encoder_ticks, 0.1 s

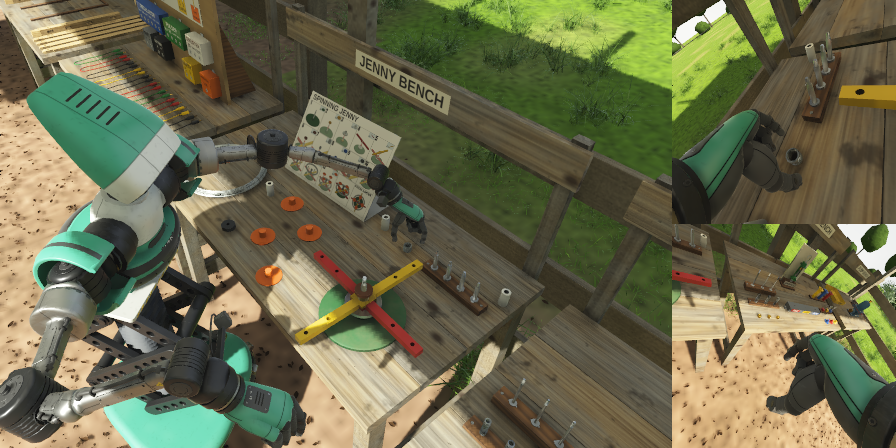R joints 112 76 -73 87 87 -80 6, 556 -442 283, 0 0 -100, 100 9 0, 42, tips 15 7 125, 15 86 125, 6 43 74, -10 41 65, -21 39 59. L joints 93 40 -87 51 87 -45 17, 744 308 46, 3 -19 -98, -100 -5 -2, 45, tips 15 -5 124, 15 -88 125, 6 -43 74, -10 -41 66, -21 -39 60. Torso joints 187. Base. Camera 723 -789 1081, -14 73 -67, 98 19 0
3323,2911,1218,3040,3039,1132,2115,42,15,7,125,15,86,125,6,43,74,-10,41,65,-21,39,59,3109,2504,1057,2625,3038,1540,2244,45,15,-5,124,15,-88,125,6,-43,74,-10,-41,66,-21,-39,60,187,0,0,2048

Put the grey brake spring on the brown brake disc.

3323,2911,1218,3039,3039,1132,2115,42,15,7,125,15,86,125,6,43,74,-10,41,65,-21,39,59,3111,2506,1054,2631,3031,1538,2257,45,15,-5,124,15,-87,125,6,-44,73,-10,-41,66,-22,-40,59,187,0,0,2048
